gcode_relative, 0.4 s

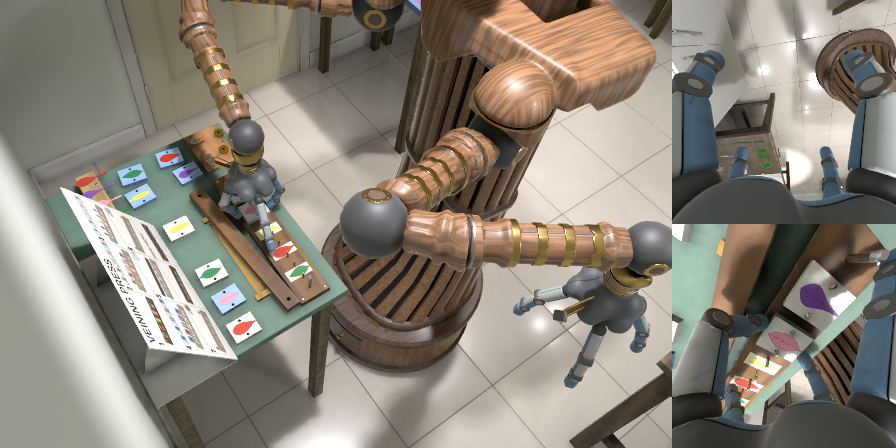R 503 -100 39, 0 0 -100, -100 9 0, 68, tips 0 -43 179, 141 0 162, 0 45 179, -138 0 165. L 148 626 345, 0 0 -100, 68 -74 0, 195, tips 0 110 179, 110 0 179, 0 -110 179, -110 0 179. Camera 831 803 1383, -31 -47 -83, -88 48 6

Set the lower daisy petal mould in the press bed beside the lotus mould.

T1 G91 G1 X0.0 Y0.0 Z0.0 A0.0 B0.0 C0.0 S76.0
T1 M100 (thumb) 0.0 -4.6 0.1
T1 M100 (index) 4.1 0.0 -3.5
T1 M100 (middle) 0.0 1.9 0.1
T1 M100 (ring) -5.1 0.0 -5.2
